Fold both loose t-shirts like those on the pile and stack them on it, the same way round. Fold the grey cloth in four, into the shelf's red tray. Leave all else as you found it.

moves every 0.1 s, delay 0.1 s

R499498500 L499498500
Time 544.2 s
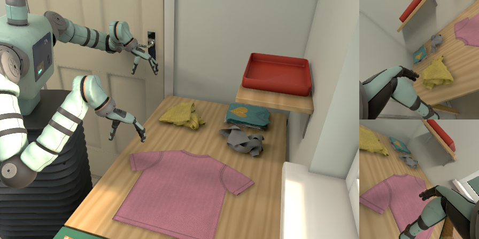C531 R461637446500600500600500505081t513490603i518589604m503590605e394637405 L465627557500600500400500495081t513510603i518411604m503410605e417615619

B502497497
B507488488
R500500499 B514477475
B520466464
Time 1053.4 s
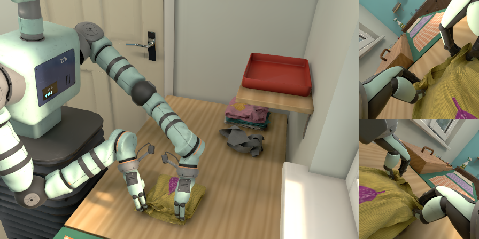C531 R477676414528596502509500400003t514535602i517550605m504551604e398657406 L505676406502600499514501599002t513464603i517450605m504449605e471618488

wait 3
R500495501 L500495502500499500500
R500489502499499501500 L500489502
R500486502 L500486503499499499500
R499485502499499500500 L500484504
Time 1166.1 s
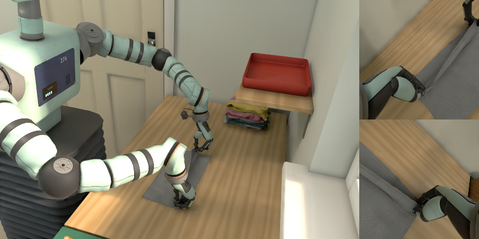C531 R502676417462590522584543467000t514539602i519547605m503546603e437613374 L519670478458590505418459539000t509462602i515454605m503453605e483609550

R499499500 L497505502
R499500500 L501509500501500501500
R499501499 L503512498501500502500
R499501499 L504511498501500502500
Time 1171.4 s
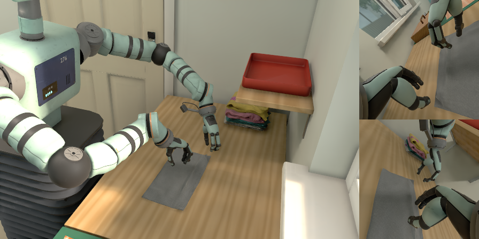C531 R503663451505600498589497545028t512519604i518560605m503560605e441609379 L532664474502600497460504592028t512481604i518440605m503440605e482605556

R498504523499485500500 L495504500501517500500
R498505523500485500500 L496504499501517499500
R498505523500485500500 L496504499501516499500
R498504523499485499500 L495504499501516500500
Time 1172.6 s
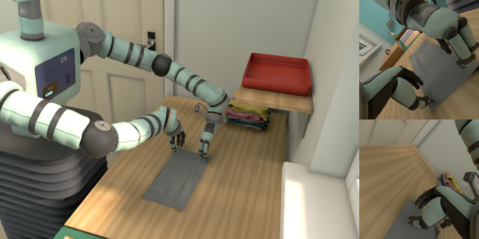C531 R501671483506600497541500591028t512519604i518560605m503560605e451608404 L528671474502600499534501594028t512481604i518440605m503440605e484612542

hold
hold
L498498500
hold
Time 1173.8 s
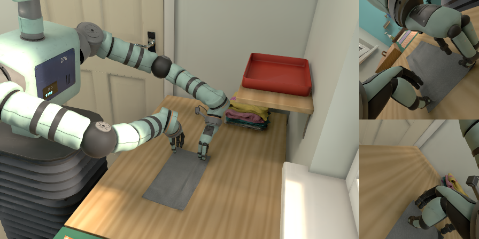C531 R501674484507600498538500592028t512519604i518560605m503560605e450610405 L527674474502600499537500593028t512481604i518440605m503440605e484613541

R498505498 L497505499
R498504499 L498503500
R499504500 L499503500
R499503500 L499503500
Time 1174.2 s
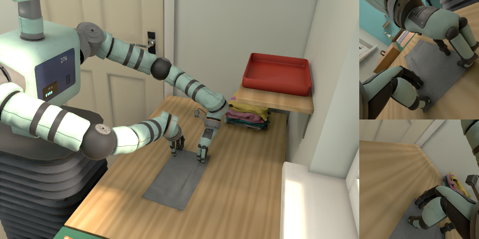C531 R501677483507600498538500592028t512519604i518560605m503560605e449612406 L527677474502600499537500593028t512481604i518440605m503440605e483615540

hold
Rt501500500
Rt501501500i500500501m500499500 Lt500499500i500501500m500501500
Rt501506500i500498500m500498500 Lt501494500i500503500
Rt501512498i500494499m500496499 Lt501487497i499508498m500504499
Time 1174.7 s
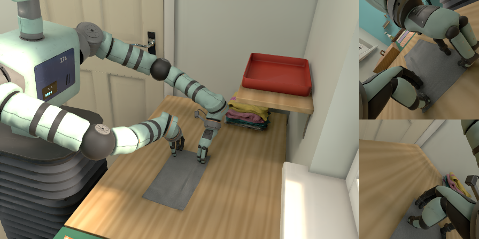C531 R501677484507600498538499592027t512519604i518559605m503559605e449612406 L527677474502600499537500593027t512481604i518441605m503441605e483615539

Rt501516496i500490497m500495498 Lt502483495i499511497m500506498
Ri500491498m500495499 Lt501485496i500510498m500506499
Rt501506498 L498499499t501492498
Rt500503499m500497500 Lt500496499i500503500m500503500
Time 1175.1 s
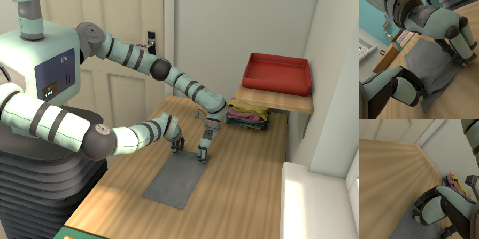C531 R502678483507600498538499592006t513534601i517550603m503554604e449613406 L527678474502600499537500593003t514465600i517451603m503446603e483615539

Rt500501500i500498500 Lt500498500i500502500m500503500
Rt500503500i500498500m500498500 Lt500500501
Rt501505499i500496500m500497500 Lt500501501i500501500
Rt501506498i500495499m500497499 Lt500499500i500502500m500502500
Rt501507497i500494498m500496499 Lt500499500
Rt501508497i500494498 Lt500497499i500503499m500502500
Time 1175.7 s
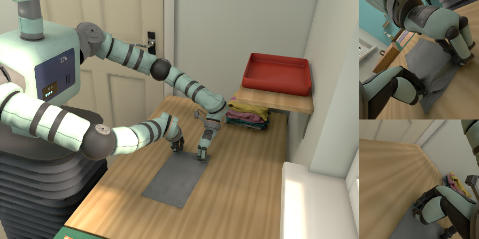C531 R501677483507600498538500592001t514535601i518548603m503550604e449612406 L526678474502600499537500593001t514464601i518453603m503449604e483615539

Rt501509497i499493498m500497500 Lt501493497i500506498m500504499
Lt501492497
Rt501509497i499492498m501497500 Lt501492497i499506498m500503499
Rt501510496i500491497 Lt501492497i499506498m500502500
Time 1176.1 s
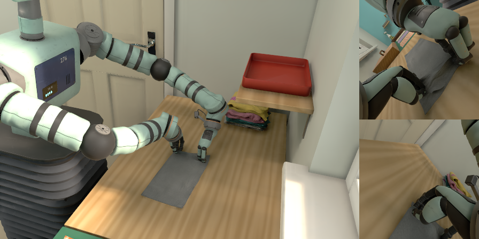C531 R501677483507600498538500592000t514536602i517548604m503548604e449612406 L526678474502600499537500593000t514463601i518454603m503453603e483615539

Rt501511496m500497499 Lt501492497i499507498m500502500
Rm500497499 Lm500502500
Ri499491497 Lt501493497i500508497m500502499
Rm500496499 Lm500502500
Rt501512495 Lt501493498
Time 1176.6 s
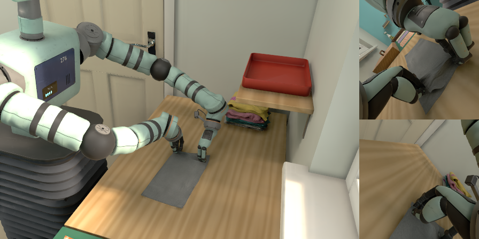C531 R501677483507600498538499592000t514536602i518548604m504547604e449612406 L526677474502600499537500593000t513460600i518454604m503455603e483615539

Ri499490496 Lt501493497
Lt501492497i499508497m500502499
Li499509497
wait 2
L500497500499500501500
L500496501498500502500t501496499i499505498m500500501
L499495501498500502500t500506502i500499500m500495502
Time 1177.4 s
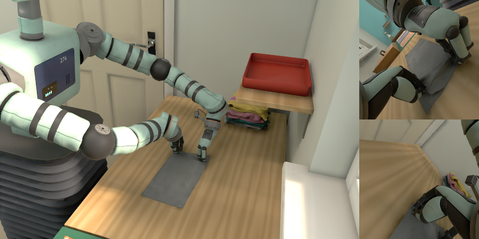C531 R501677483507600498538499592000t513536602i517547604m503546604e449612406 L527677474501600499537501593000t513460601i518455604m503456603e483615539

L499494501498500502500t500511503i500495501m500493502
L500494501t500517503i500490501m500491501
L500495501t501512503i500494501m500496501
L500495501t500510501i500492500m500493500
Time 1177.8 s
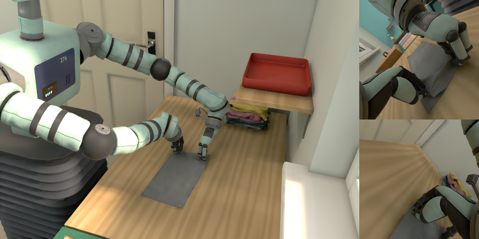C531 R501677483507600498538500592000t513536602i517547604m503546604e449612406 L527675474498600496537505593006t513469604i518450605m503450605e483615540

L501494501t500502500i500498500m500497500
L501494501t500506500i500494500m500492500
L500495501t500505500i500494500m500493500
Li500495500
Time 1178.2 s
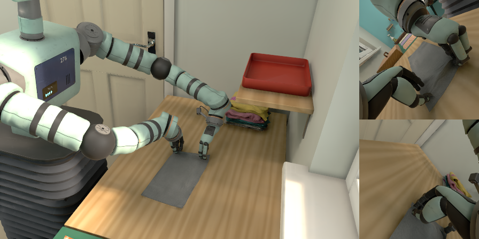C531 R501677483507600498538499592000t513536602i517547604m503546604e449612406 L528674475498600496537505593020t513477605i518444605m503444605e483614540

hold
hold
Lt500501500
hold
L500501499
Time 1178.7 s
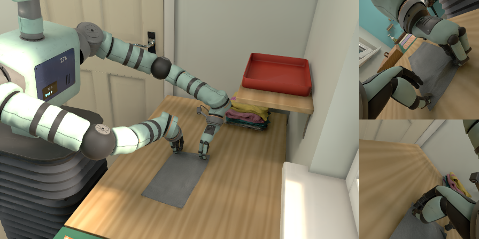C531 R501677483507600498538499592000t513536602i517547604m503546604e449612406 L528673475498600496537505593031t513482605i518439605m503438605e483614540

L500504499
L499505499
L499505498
L499505498
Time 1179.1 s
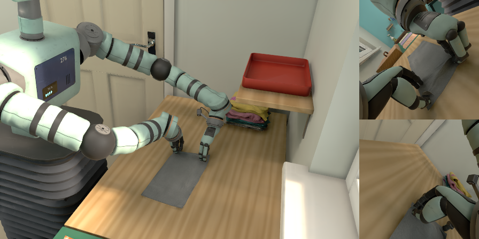C531 R501677483507600498538499592000t513536602i517547604m503546604e449612406 L528676475498600496537505593031t513482605i518439605m503438605e483615539

L499505499
hold
hold
Lt500498500i500502500
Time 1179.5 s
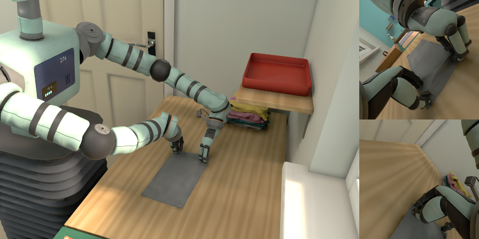C531 R501677483507600498538500592000t513536602i517548604m503546604e449612406 L528677475499600496537504593031t513482605i518439605m503438605e483616537

Lt501492499i500505499m500502500
Lt501487497i500508498m501504499
Lt501486497i500508498m501505499
Lt501485496i499509498m500506499
Lt501491498
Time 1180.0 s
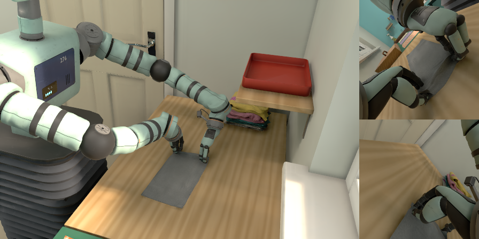C531 R501677483507600498538500592000t513536602i517547604m503546604e449612406 L528677475498600496537504593016t513472603i518446604m504442604e483616537

Lt500497500i500503500
Lt500499500i500502500m500502500
Lt500501501i500501501
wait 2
Lt500495498i500504499m500503500
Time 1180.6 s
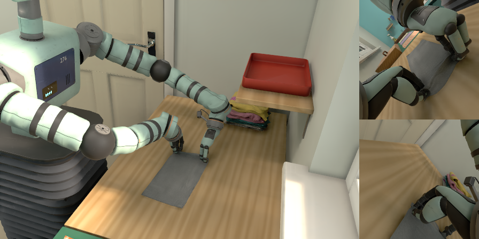C531 R501677483507600498538500592000t513536602i517547604m503546604e449612406 L528677474498600496537505593007t514468603i517451604m503447604e483616537

Lt500494498
Lt501489496i500507497m500504499
Lt501488496i500508497m500504499
hold
hold
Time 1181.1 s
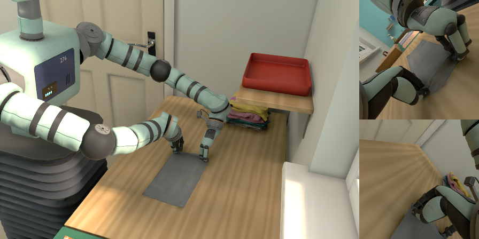C531 R501677483507600498538499592000t513536602i517548604m503546604e449612406 L528677474498600496537505593001t514465602i517452603m503450604e483616537

Lt500490496i500509497m500503499
Lm500504499
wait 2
Lt500489496
Li499510497
hold
Lm501504498
Lt500488495m501505498
Li499510496
hold
R499498498 L499500500501500499500e502497499
R499495498501500500500 L498496499502500498500
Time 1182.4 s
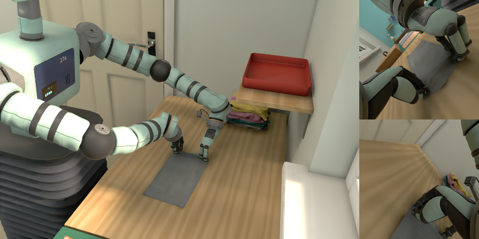C531 R501677483507600498538499592000t513536602i517548604m503546604e449612406 L528677474498600496537505593001t514465602i518452604m504451604e483616537

R498492498502500499500 L498492498502500498500
R497489498502500499500 L497489498502500498500
R497488498502500499500 L496489498502500498500
R497489498502500499500e501495494 L497489498502500498500
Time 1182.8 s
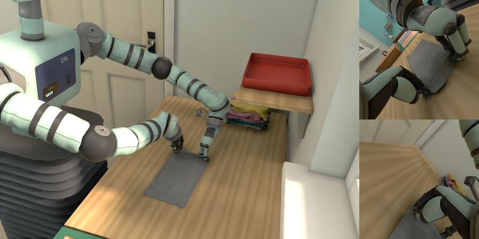C531 R501675483507600500538497592000t513536602i517548604m503546604e449612404 L528675474501600498537501593000t514465603i518452604m504451604e484613540

R498490498502500499500e501495495 L497489498502500498500
R498490498502500499500 L498489498502500498500
R498492499502500499500 L498491498
R498496499 L498495499
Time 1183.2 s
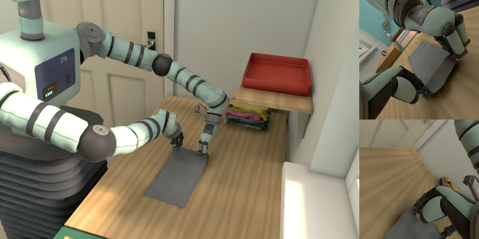C531 R501671482509600503538494592000t513536602i517548604m503546604e450609401 L527671473504600502537497593000t514465603i518452604m504451604e484611541

hold
hold
R496490495502500500500 L497490495502500498500
R494481490503500499500 L494481489503500497500
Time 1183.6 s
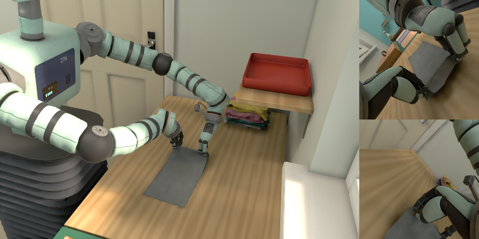C531 R501670482509599504538493592000t513536602i517548604m503546604e449609400 L527670473504600502537497593000t514465603i518452604m504451604e485610542

R493479486504500498500 L492478485503500497500
R492481484504500498500 L491479483503500496500
R491483482504500499500 L491482482503500497500
R490484481504500499500 L490484480503500497500
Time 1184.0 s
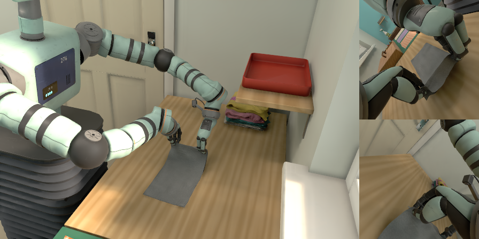C531 R499662477512599509538487592000t513536602i517548604m503546604e448607390 L525662467510599506536491593000t514465603i518452604m504451604e487605541

R490487480504500498500 L490486478503500497500
R489490478504500498500 L489489477503500497500
R489492476504500499500 L488491475503500497500
R489493476504500499500i500489496 L487493474503500496500
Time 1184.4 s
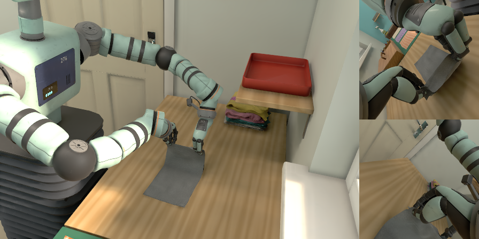C531 R495657468514598515538480590000t513536602i517548604m503546604e443606378 L521656458514598511535484592000t514465603i518452604m504451604e489602535

R488497476503500499500 L487496474503500496500
R488499476503499499500 L488499475503500497500e502494475
R489502476504499498500m500496498 L488501475503500497500e500495474
R489504477504500498500t501513495 L488503475503500497500
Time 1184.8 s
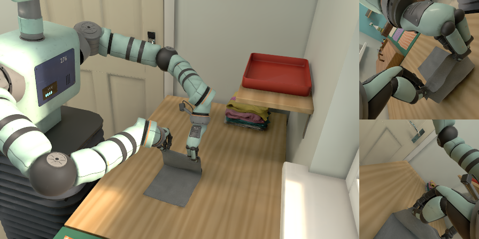C531 R490655457516597520537475589000t513536602i517547605m503546604e435606368 L517655446519597516534478591000t514465603i518452604m504451604e490599526

R489506478504500499500 L489506477503500497500
R490509479504500499500 L489508478503500496500
R491511481503500498500m501496498 L490511480503500496500
R491513483503500498500i499488495 L491513482502500497500
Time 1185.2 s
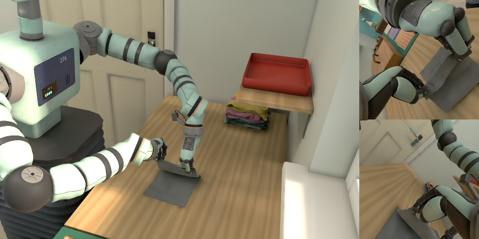C531 R486659446519595527536468587000t513536603i517548605m503546604e425608360 L512658436524595522533471590000t514465603i518452604m504451604e489599515

R492515485504500499500 L491514484502501497500
R493516488504500499500 L492516486503501496500
R494517490503500498500 L494517489503500496500
R495518492503500498500 L495518492503500497500
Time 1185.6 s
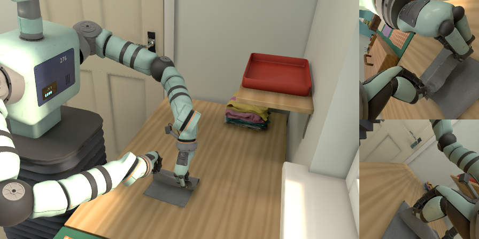C531 R483666439521592532536462585000t513536603i516548605m504546604e416615357 L509665428528592526532466588000t514465603i518452604m504451604e486602505

R497519495504500498500 L496519495503500497500
R498518497504500498500 L497518497503501497500
R498511499 L498510499
L499502501500500499500
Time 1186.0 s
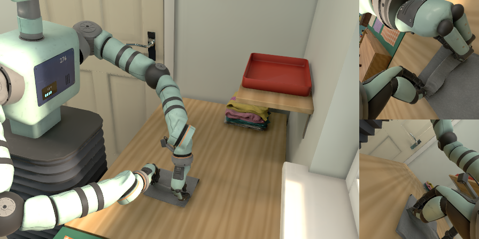C531 R482674436523590538534456583000t513536603i516548605m504546604e409625359 L508674425532590530531460586000t514465603i518452604m504451604e482606498

hold
hold
hold
hold
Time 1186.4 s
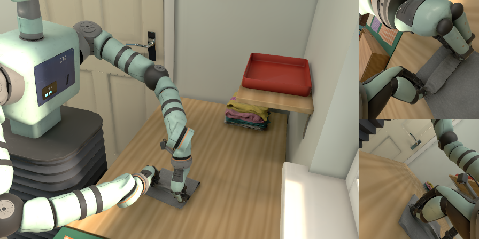C531 R482675436524589538534456583000t513536603i516548605m504546604e408626359 L508675425533589530531459586000t514465603i518452604m504451604e481606497

L500499502
hold
hold
L499498502
hold
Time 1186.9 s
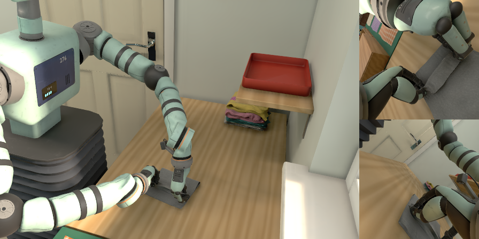C531 R482675436524590538534456583000t513536603i516548605m504546604e408626359 L508675425533589530531459586000t514465603i518452604m504451604e481606498

hold
R500498503 L500498503500501500500
R501497504 L501497504500502500500
R501497505 L501496504500502500500
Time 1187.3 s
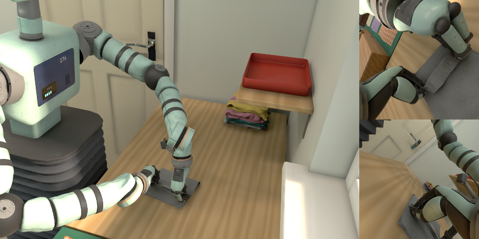C531 R482675437524590538534456583000t513536603i516548605m504546604e409626359 L508675425533589530532459586000t514465603i518452604m504451604e482606498

R500497505 L500496504500502500500
Rt501509497i501491497m500497499
R499498501499500501500t500499500i501498499m500502500e505495498 L499498501499500500500t501488495
Rt500493502i501502500m500504501 Lt500492497i499507497m500503499
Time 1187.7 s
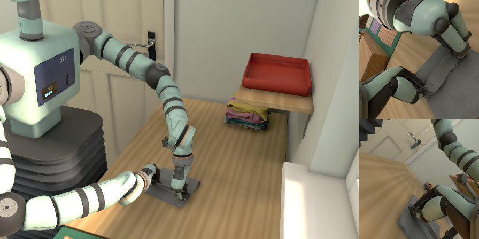C531 R482675438523590538534456583000t513536603i517548605m504546604e410626360 L508674426534589529534460585000t514465603i518452604m504451604e482606499

R499498500499500500500t500492502i500503501m500505501 L499498501499500500500t499502501i499500500m500499501
R499498500499500500500t500490502i500506501m500506501 Lt499508502i500496501m500496501
R499498501499500501500t500495500i500503500m500503500 L499498501499500501500t499509502i501495501
R499498501498500501500t500495500i500504500m500504500 L498498500498500501500t499510501i501493501m499495501
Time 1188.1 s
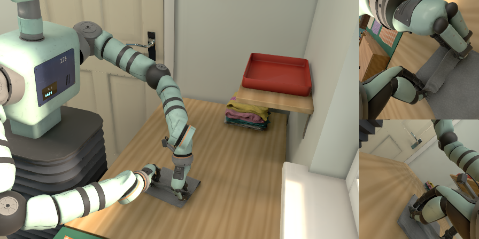C531 R482674437522590536535458584011t513527605i517552606m504552605e411624359 L508674426533590528534461586006t513469604i517451605m504449605e483606500

R499498500t500499500i500501500m500501500 L498498500t500504500i500497500m500498500
R497496498497501501500t500497500i500503500m500503500 L498496498496500501500t500504500i500497500m500497500
R496494496495501502500 L497494496494500502500t500502500
R496494495494501502500t500497500i500503500m500503500 L496494495493500503500t500503500i500497500m500497500
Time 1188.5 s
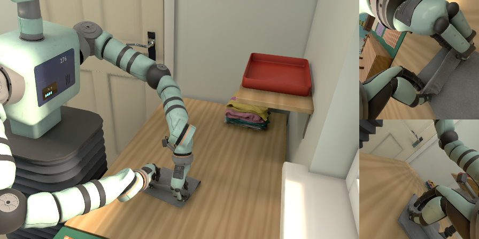C531 R481674436521592532536462585017t513524605i518554605m503554605e412621357 L508673425532592524534466587017t513476604i518446605m504446605e483607501

R495494495494502502500 L495494495493500503500
R495493495495502503500t500498500i500502500m500502500 L495494495493500503500t500502500i500498500m500498500
R496493495495501503500t500498500i500502500m500502500 L497493495493500503500t500502500i500498500m500498500
R495490497494502503500 L498489497493500503500
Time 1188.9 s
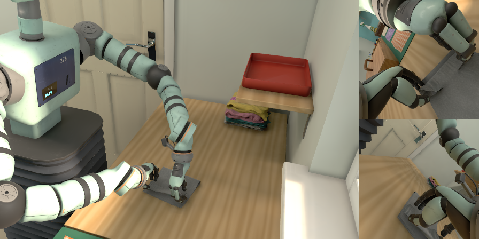C531 R480672433519595524540470587022t513522605i518557605m503557605e415613354 L506671422527595514536477590022t512478604i518443605m504443605e483608503

R494486498494503503500t500498500m500502500 L498486499492500503500t500502500
R494484499494503503500i500501500m500501500 L497485500492500503500m500499500
R495485498494503503500 L498485500493500502500
R496490499496502502500e504490499 L499490500496500501500
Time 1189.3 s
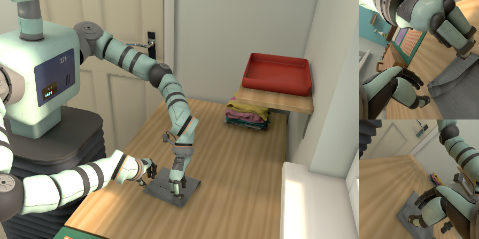C531 R478666431515598514544480587025t512520605i518558605m503559605e416605352 L505666420523597503536489592025t512480604i518442605m504442605e484609508

Re503495500
R499499501
hold
hold
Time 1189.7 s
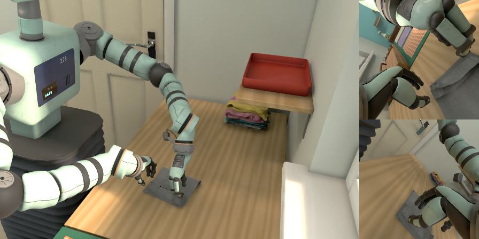C531 R477665430514598512546483587026t512520605i518559605m503559605e417603351 L505665420523597501536491593026t512480604i518442605m504441605e485609509

hold
R499498503
R498498504
hold
R499499502
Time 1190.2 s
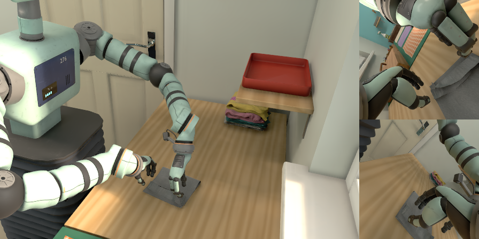C531 R477665431514598512546483587026t512520605i518559605m503559605e417603352 L505665420523597501536491593026t512480604i518442605m504441605e485609509

hold
hold
R505498503495501503500t500499500i500501500m500501500 L502499508498502502500t500499500m500501500
R510497505491501507500t500498500i500502500m500502500 L506500515497503504500
R512497507489501508500t500497500i500503500m500503500 L508501519497502504500t501495499i500503499
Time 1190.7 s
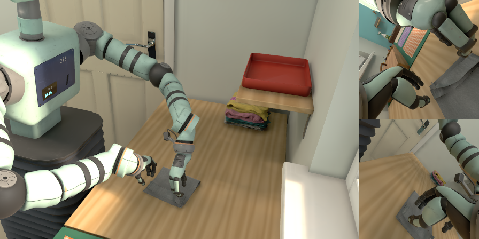C531 R478665431513599509546486588026t512520605i518559605m503559605e419603353 L506665421522598499538492592026t512480604i518442605m504441605e485609510

R512497507489501508500i500502500 L509501519498502504500t500499500i500501500m500501500
R512497506489501508500t500497500i500503500m500503500 L508501518498503504500t500497500i500502500
R512497505489501508500i500502500 L508500517497503504500t500500501m500501500
R511497505489501508500t500497500i500503500m500503500 L507501517498503504500t500497500i500502500m500501500
